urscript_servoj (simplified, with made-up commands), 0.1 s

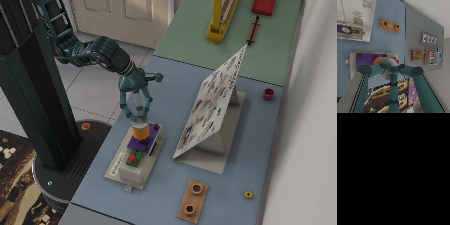R joints 22 3 124 22 -97 89, 457 -153 247, 36 -47 -81, -44 -85 30, 7, tips 0 -16 152, 1 1 145, -15 9 152. Torso joints 786. Base. Camera 790 -780 1159, -22 58 -78, 94 35 0
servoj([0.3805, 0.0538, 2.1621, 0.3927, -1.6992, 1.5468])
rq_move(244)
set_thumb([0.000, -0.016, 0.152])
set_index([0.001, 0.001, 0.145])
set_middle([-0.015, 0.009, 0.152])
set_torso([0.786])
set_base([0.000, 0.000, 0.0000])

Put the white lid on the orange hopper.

servoj([0.3828, 0.0583, 2.1653, 0.3943, -1.7066, 1.5480])
rq_move(240)
set_thumb([0.000, -0.017, 0.152])
set_index([0.004, 0.002, 0.147])
set_middle([-0.016, 0.008, 0.152])
set_base([0.000, 0.000, -0.0004])
